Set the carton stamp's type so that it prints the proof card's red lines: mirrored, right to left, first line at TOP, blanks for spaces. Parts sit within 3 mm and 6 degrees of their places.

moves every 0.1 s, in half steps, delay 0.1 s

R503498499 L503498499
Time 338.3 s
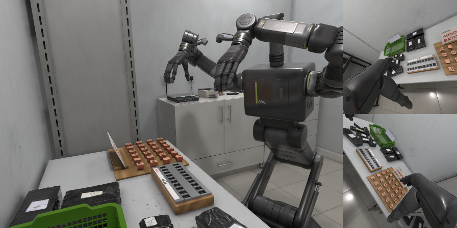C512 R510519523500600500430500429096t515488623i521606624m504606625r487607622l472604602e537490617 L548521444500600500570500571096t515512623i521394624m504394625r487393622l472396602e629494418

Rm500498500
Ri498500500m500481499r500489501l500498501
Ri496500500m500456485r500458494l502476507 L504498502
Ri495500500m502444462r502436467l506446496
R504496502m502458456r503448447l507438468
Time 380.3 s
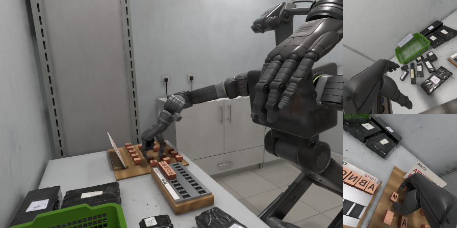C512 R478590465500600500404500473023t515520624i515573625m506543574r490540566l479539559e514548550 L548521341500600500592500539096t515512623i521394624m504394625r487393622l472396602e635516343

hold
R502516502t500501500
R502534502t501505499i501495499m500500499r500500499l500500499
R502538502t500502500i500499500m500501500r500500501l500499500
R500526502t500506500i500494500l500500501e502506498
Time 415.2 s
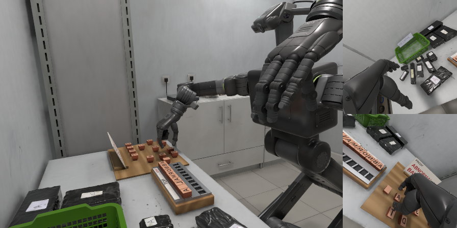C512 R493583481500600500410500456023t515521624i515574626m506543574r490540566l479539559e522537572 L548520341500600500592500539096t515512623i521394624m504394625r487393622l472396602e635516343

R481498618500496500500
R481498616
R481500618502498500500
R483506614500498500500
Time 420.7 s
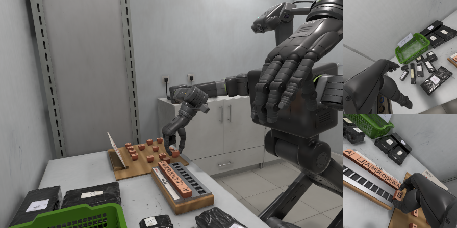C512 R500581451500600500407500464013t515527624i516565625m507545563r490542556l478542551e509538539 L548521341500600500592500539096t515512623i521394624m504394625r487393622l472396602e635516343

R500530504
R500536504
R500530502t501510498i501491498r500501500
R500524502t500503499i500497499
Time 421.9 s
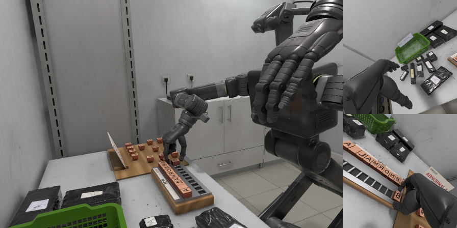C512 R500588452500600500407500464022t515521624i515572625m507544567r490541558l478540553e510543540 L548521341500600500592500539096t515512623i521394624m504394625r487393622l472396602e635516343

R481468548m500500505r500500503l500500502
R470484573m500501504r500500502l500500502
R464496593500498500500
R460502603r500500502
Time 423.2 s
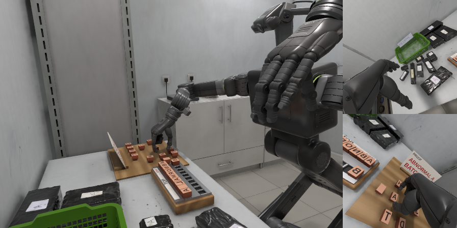C512 R487590482500600500407500463024t515520624i515573625m507544574r490540566l479539560e521539571 L548521341500600500592500539096t515512623i521394624m504394625r487393622l472396602e635516343

R502536500t500503500i500497500
R502538502t501508499i501492499m500500498r500500498l500500498
R500526502t500504500i500496500m499500500r500500501l500499500
R500512502t500503500i500496500m500500501r500500501
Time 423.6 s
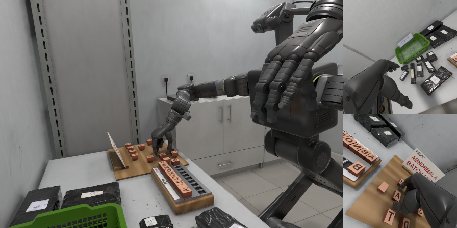C512 R487595482500600500407500463019t515523624i515570625m507544574r490540565l479540559e521541570 L548521341500600500592500539096t515512623i521394624m504394625r487393622l472396602e635516343

R502500500t499499501i499497501l500500501
R502470500t500497500i500495500
R504440496t500503499i500496499m500500499r500500499
R508420482t501510498i501493497m500500497r500500497l500500498
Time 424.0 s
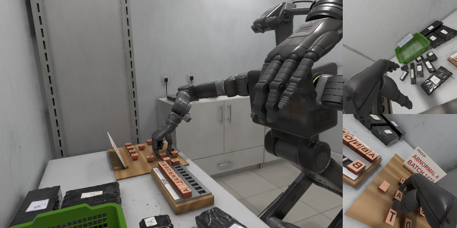C512 R487595482500600500407500463016t515524624i515566626m507544575r490540566l479539559e521541570 L548520341500600500592500539096t515512623i521394624m504394625r487393622l472396602e635516343

R517420462t501515497i501491497l501500497e475468465
R527442439t501513497m500500497r500500497
R536468419i502489497m500500497r500500497l501501497
R540488409i502488497m500500497r500500497
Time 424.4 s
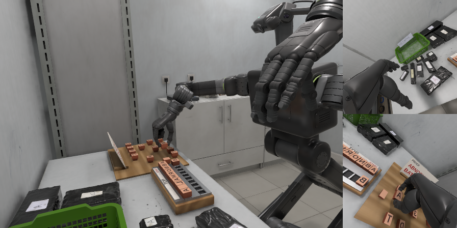C512 R489581475500600500407500463013t515527624i515565625m507544572r490540563l479539557e517536564 L548520341500600500592500539096t515512623i521394624m504394625r487393622l472396602e635516343

R540494409m500500497r500500497l500500498
R542496409m500500497r500500497l500500498e470500399
R540498413
R534502427m500500497r500501497l500501498
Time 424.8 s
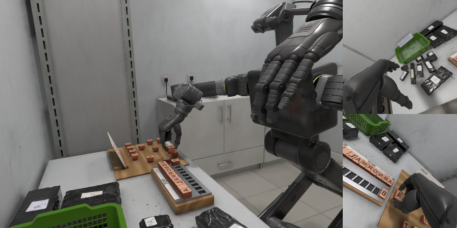C512 R498580457500600500407500463013t515527624i515565625m507544568r490540560l479540554e510537546 L548521341500600500592500539096t515512623i521394624m504394625r487393622l472396602e635516343

R525506447500502500500
R513506474m500500497l500501498
R504502492m500501498r499501499
R500500502
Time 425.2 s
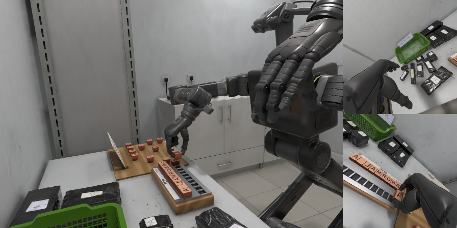C512 R503581445500600500407500464013t515527624i515565625m507544565r491541557l479541552e509538532 L548521341500600500592500539096t515512623i521394624m504394625r487393622l472396602e635516343

hold
Rm500500499r500502499l500501499
hold
hold
R500514504
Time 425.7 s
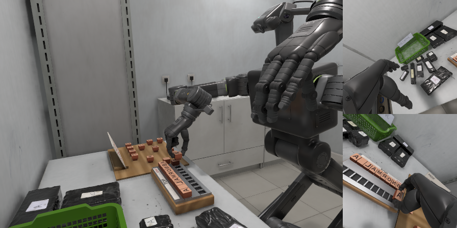C512 R503581445500600500407500464013t515527624i515565625m507545563r490543556l478542550e509538532 L548521341500600500592500539096t515512623i521394624m504394625r487393622l472396602e635516343

R500530506
R500538508
R500532506t500509498i501491497
R500526504t500503499i500497499
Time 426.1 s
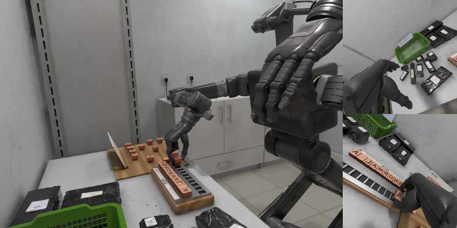C512 R502587446500600500407500464013t515527624i515565625m507545562r490543556l478542550e509541533 L548521341500600500592500539096t515512623i521394624m504394625r487393622l472396602e635516343

R500520502t500499500i500501500e500502502
R502512502t500499500i500501500
R502504502t500498500i500502500
Rt500498500i500502500
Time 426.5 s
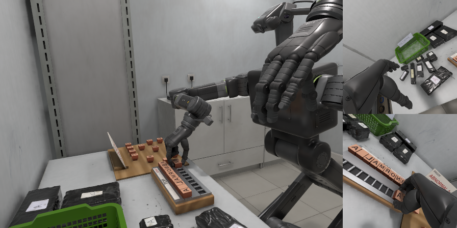C512 R502591446500600500407500464016t515525624i515567625m507545562r490543556l478542550e509542534 L548521341500600500592500539096t515512623i521394624m504394625r487393622l472396602e635516343

R500494502t500495500i500506500m500500502r500499501l500499501
R500476504t500496500m500499506r500500503l501497503
R500458508m500498507r500499505l500498504
R501458526m499499507r500497505l501498506
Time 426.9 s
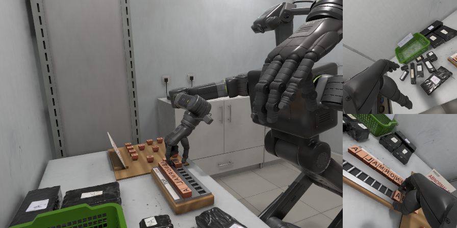C512 R502588446500600500407500464022t515521624i515572625m507544566r490543558l478540552e509542534 L548521341500600500592500539096t515512623i521394624m504394625r487393622l472396602e635516343

R499468548m499500506r500498505
R496484574r500500503l501500504
R496496592r500501503l500500502
R496502604m500500501r500500502l500500502
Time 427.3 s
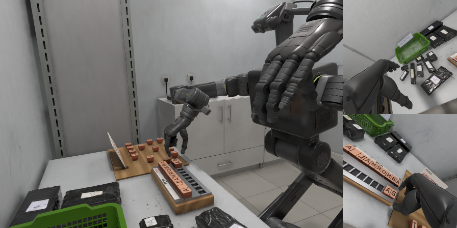C512 R502583456500600500407500464023t515520624i515573625m506543573r490541563l479539558e510539542 L548521341500600500592500539096t515512623i521394624m504394625r487393622l472396602e635516343

R496500606m500500501e538488609
R496500604r500499501
R496504600
R496522582r500500501
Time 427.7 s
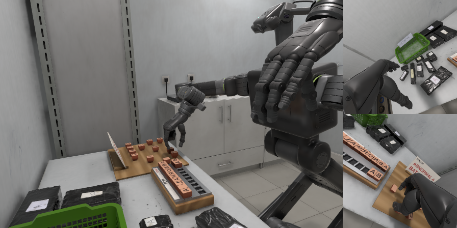C512 R500584477500600500407500464023t515520624i515573625m506543574r490540565l478539559e517537563 L548520341500600500592500539096t515512623i521394624m504394625r487393622l472396602e635516343

R499536562
R499532536
R500514514
hold
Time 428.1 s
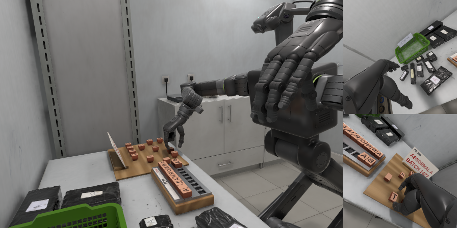C512 R499589488500600500407500464023t515520624i515573625m506543574r490540566l479539559e525538576 L548520341500600500592500539096t515512623i521394624m504394625r487393622l472396602e635516343

R502500500
hold
hold
hold
R502518500
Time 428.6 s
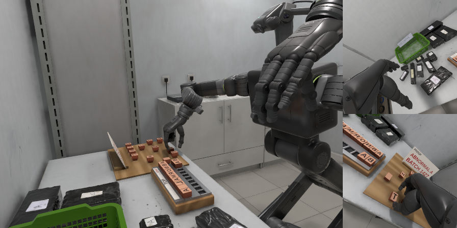C512 R500590487500600500407500464023t515520624i515573625m506543574r490540566l479539559e525538576 L548520341500600500592500539096t515512623i521394624m504394625r487393622l472396602e635516343

R502536500t501505500i501495500m500500499r500500499l500500499
R502538500t500501500i500499500m500501500r500499500l501500500
R500524502t500506500i500494500
R500512502t500503500r500500501l500500501
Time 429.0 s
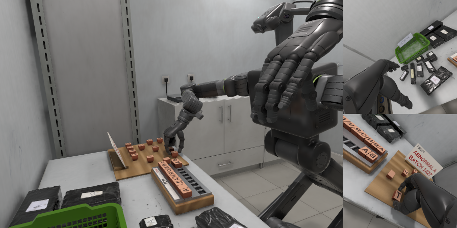C512 R500596487500600500407500464020t515523624i516571625m506543573r490540566l479539559e525541576 L548521341500600500592500539096t515512623i521394624m504394625r487393622l472396602e635516343

R502500502m500500501
R502470500t500503500i500496500e496482498
R502440496i500496500
R503420476t500499500i500498500
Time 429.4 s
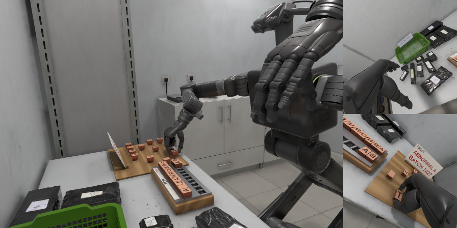C512 R500593487500600500407500464014t515526624i515567626m506543574r490540566l478539560e525541576 L548520341500600500592500539096t515512623i521394624m504394625r487393622l472396602e635516343

R507420452t500503500i500495499m500500499r500500499l501500499
R510442420t501508498i501491497m500500497r500500497l501500497
R510468396t501513497i501489497e440494391
R513488382m500500497r500500497l501500497e443500375
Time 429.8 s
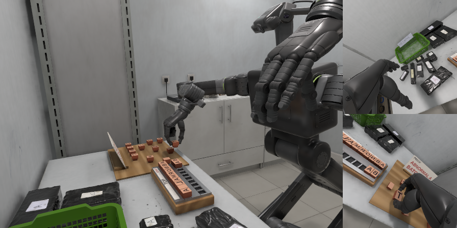C512 R501581476500600500407500464013t515526624i515565625m506543572r490540565l479539558e519536567 L548520341500600500592500539096t515512623i521394624m504394625r487393622l472396602e635516343

R513494382t501513497i502489497m500500497r500500497l501500497e455502371
R515498382i502488497m500500497r500500497e467506373
R512498388m500500497r500500497l500500498e479504379
R512502406m500500497r500500497l500500498e488504400
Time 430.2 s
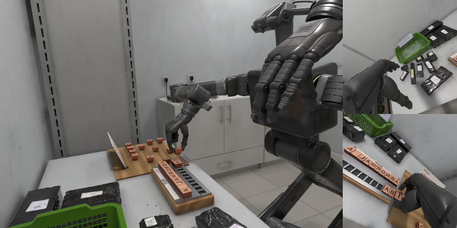C512 R503580452500600500407500464012t515527624i516565625m506544569r491540561l480539555e510537542 L548520341500600500592500539096t515512623i521394624m504394625r487393622l472396602e635516343

R509504432
R505504464m500500497r500501497l500501498
R502502488
hold
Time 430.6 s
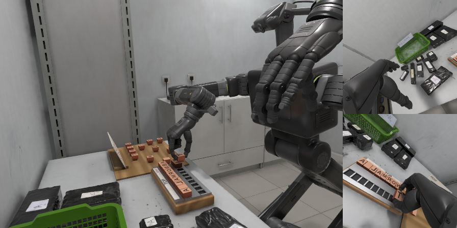C512 R505581440500600501407500464012t515527624i516565625m506544565r491540558l479540553e508537526 L548521341500600500592500539096t515512623i521394624m504394625r487393622l472396602e635516343

Rm500501498r499501499l500501499
hold
hold
R498516504r500502499l500501499
R498532506500502500500
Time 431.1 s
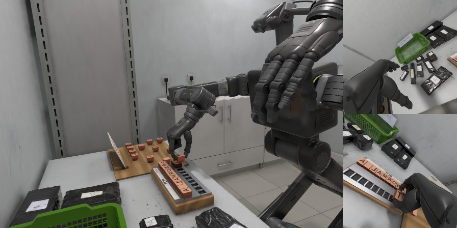C512 R505581440500600500407500464013t515527624i516565625m506545563r490541557l478541551e508537526 L548520341500600500592500539096t515512623i521394624m504394625r487393622l472396602e635516343

R498538508
R500530506t501509498i501491498
R500524504t500503499i500497499
R500520504t500499500i500501500r500499500
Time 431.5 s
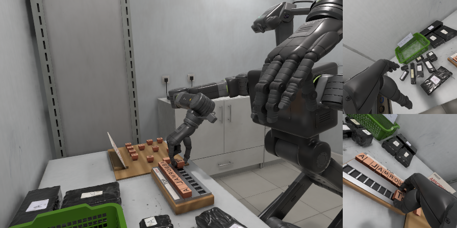C512 R505588440500600500406500465013t515527624i516565625m506545563r490543556l478542551e509541527 L548521341500600500592500539096t515512623i521394624m504394625r487393622l472396602e635516343

R500514504t500499500i500501500
Rt500498500i500502500
Rt500498500i500502500
R500492502t500495500i500506500m500500502r500500502l500499501
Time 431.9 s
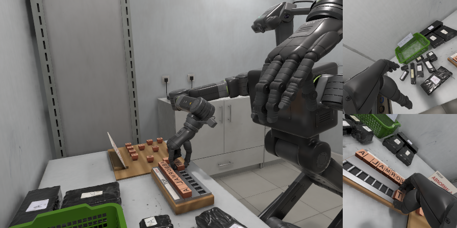C512 R504591441500600500406500465016t515525624i515567625m506545563r490542556l478542551e509543527 L548521341500600500592500539096t515512623i521394624m504394625r487393622l472396602e635516343

R500476502i500506500m500499506r500500504l500498504
R498460506m500500506r500499503l501498506e496474502
R486458522m500500506r500499506l500500504
R469468541m500500505l500500502
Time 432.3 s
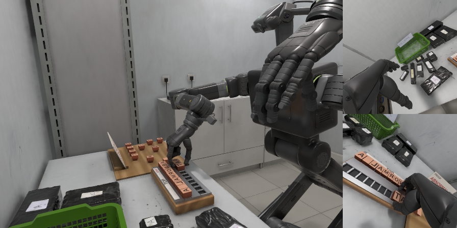C512 R504587441500600500406500465023t515521624i515573625m506544568r490542559l478540554e509541527 L548521341500600500592500539096t515512623i521394624m504394625r487393622l472396602e635516343

R451484563498502500500m500499505r500499504l500500502
R436494581r500499503
R430500588500502500500r500500502e516492590
R428500590l500500502e520490588
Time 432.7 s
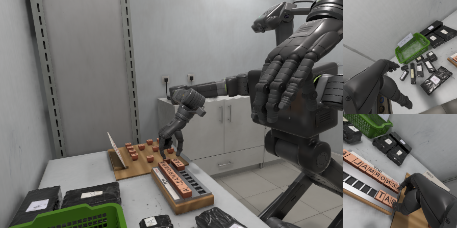C512 R495583451500600500406500465023t515520624i515574625m506543574r490540564l478540557e510539540 L548521341500600500592500539096t515512623i521394624m504394625r487393622l472396602e635515343

R428498588500502500500r500500501e522490581
R430498588e524492573
R430498586500502500500l501499501
R430498588
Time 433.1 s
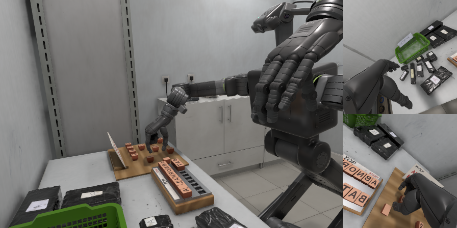C512 R481584468500600500406500466023t515520624i515574625m506543574r490540566l478540559e514537556 L548521341500600500592500539096t515512623i521394624m504394625r487393622l472396602e635516343

R428498588
R430498588500502500500
R430498588
R430498588500502502500e521490534
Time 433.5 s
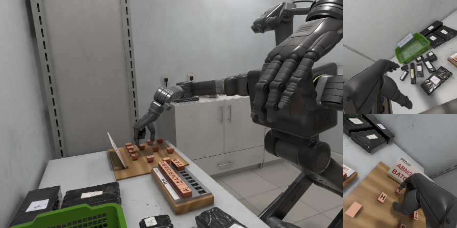C512 R466584485500600500406501467023t515520624i515574625m506543574r490540566l479539560e519536568 L548520341500600500592500539096t515512623i521394624m504394625r487393622l472396602e635516343

R428500588500502502500
R430504586
R444522571500502500500
R461536551
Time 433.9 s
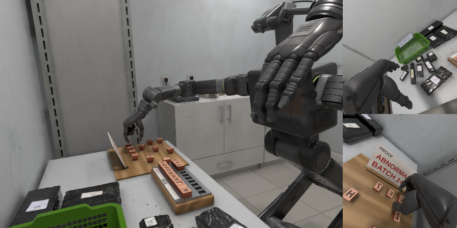C512 R452584502500600500405500468023t515520624i515574625m506543574r490540566l479539560e523535574 L548520341500600500592500539096t515512623i521394624m504394625r487393622l472396602e635516343

R479530528
R494514512
R500500502
hold
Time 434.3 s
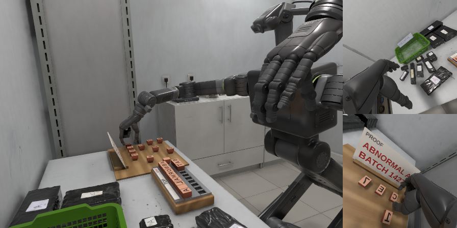C512 R446590509500600500405500469023t515520624i515574625m506543574r490540566l479539560e524537574 L548520341500600500592500539096t515512623i521394624m504394625r487393622l472396602e635516343

hold
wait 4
R502498498
hold
hold
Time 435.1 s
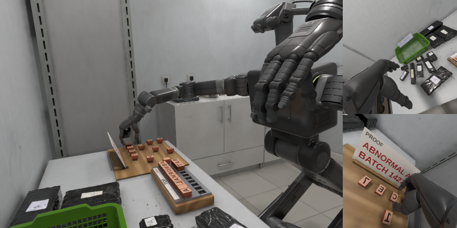C512 R446590509500600500405500469023t515520624i515574625m506543574r490540566l479539560e523537574 L548520341500600500592500539096t515512623i521394624m504394625r487393622l472396602e635516343

hold
R502516502t500502500i500498500
R502534502t500503500i500497500
R502538502t501507499i501492499m500500498r500501498l500501498
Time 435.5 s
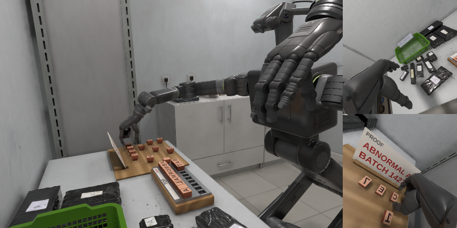C512 R446591509500600500405500469023t515520624i515573625m506543574r490540566l479539560e523537574 L548520341500600500592500539096t515512623i521394624m504394625r487393622l472396602e635516343

R502526500t500503500i500496500m500501500r499500500l500501500
R502512500t500503500i499496500
R502500500t499502501i499497501m500500501r500500501l500500501
R502468500t500503500i500496500
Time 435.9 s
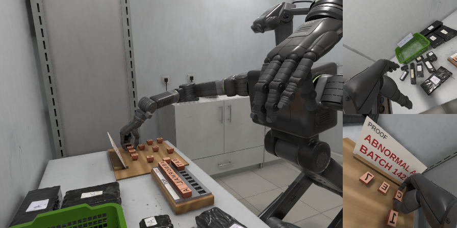C512 R446597509500600500405500469016t515525624i516568625m506544574r490540566l479540559e523539574 L548520341500600500592500539096t515512623i521394624m504394625r487393622l472396602e635516343

R506438496t500504500i500498500e500476504
R516418480i501495498e498470502
R533422463t501508498i501490497m500500497r500500497l500500498e494472496
R553442435500498500500t501512497i502486496
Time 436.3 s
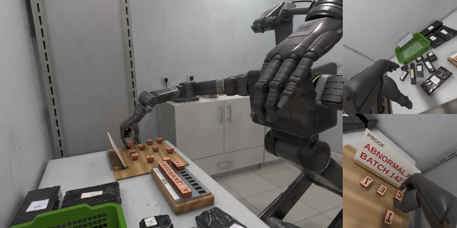C512 R447588508500600500405500469014t515527625i515567626m506543574r490540566l479539560e523536574 L548520341500600500592500539096t515512623i521394624m504394625r487393622l472396602e635516343

R568468417i501488497m500500497r500500497l501500497
R576488406500498500500t501513497m500500497r500500497
R576494406500498500500m500500497r500500497l501501498
R576498406i502488497m500500497r500500497l500500498e473500455
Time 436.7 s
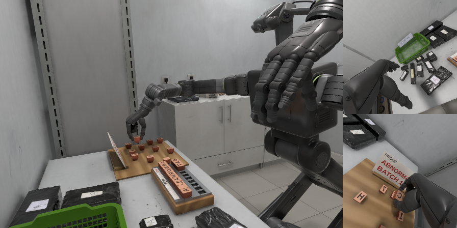C512 R459580493500600500405500468013t515527624i515565625m507544570r490540563l479540557e521534571 L548520341500600500592500539096t515512623i521394624m504394625r487393622l472396602e635516343

R576498406500498500500e471498449
R578498406m500500497r500500497l500500498e469500439
R578498406500496498500e470506431
R576498406e470506423
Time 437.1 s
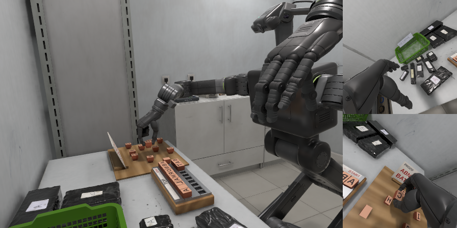C512 R474580474499600500406499467012t515527624i515565625m507544567r490540560l479540554e515534560 L548520341500600500592500539096t515512623i521394624m504394625r487393622l472396602e635516343

R578498406m500500497r499501498l500501498e472506415
R578498406498498500500e476504407
R578498406e480504404
R576498408500498500500m500501499r500502499l500501499e484504398
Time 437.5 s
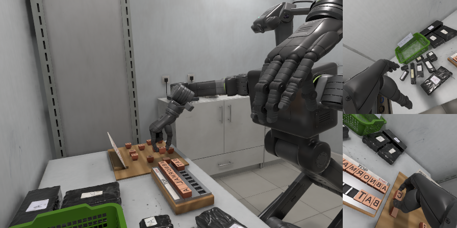C512 R490580455500600500406500465013t515527624i515565625m507544564r490541557l478541552e510535544 L548520341500600500592500539096t515512623i521394624m504394625r487393622l472396602e635516343

R574498412500498500500e492504394
R562502427500498500500e498504412
R547506445
R525506473
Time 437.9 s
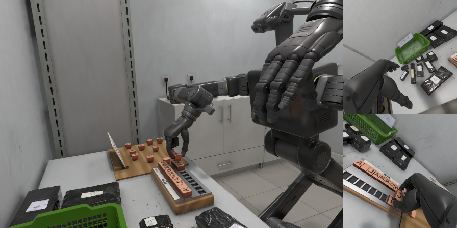C512 R504580438500600500407500464013t515527624i515565625m507545563r490543556l478542551e508536525 L548520341500600500592500539096t515512623i521394624m504394625r487393622l472396602e635516343

R510502490
hold
hold
hold
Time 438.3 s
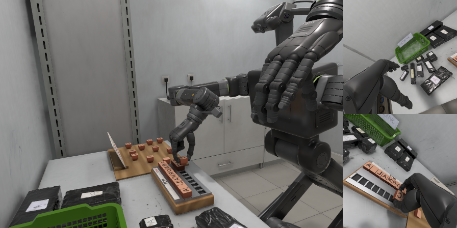C512 R507581434500600500407500464013t515527624i515565625m507545563r490543556l478542551e509537520 L548520341500600500592500539096t515512623i521394624m504394625r487393622l472396602e635516343

hold
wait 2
R498498506
hold
hold
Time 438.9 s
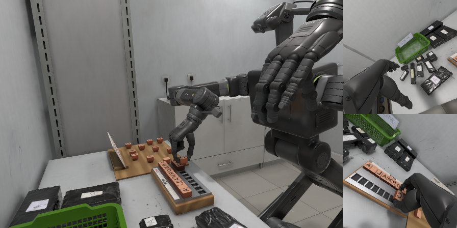C512 R507581434500600500407500464013t515527624i515565625m507545563r490543556l478542551e509537520 L548521341500600500592500539096t515512623i521394624m504394625r487393622l472396602e635516343

hold
R502514502
R500530502
R500536504
R500532504t501510498i501491498
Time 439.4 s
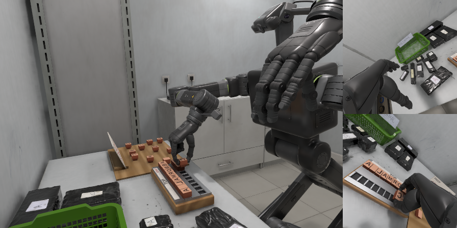C512 R507584434500600500407500464013t515527624i515565625m507545563r490543556l478542551e509539521 L548521341500600500592500539096t515512623i521394624m504394625r487393622l472396602e635516343

R500526504t500503499i500497499
R500520504t500499500i500501500
R500512502t500498500i500501500
Rt500498500i500502500
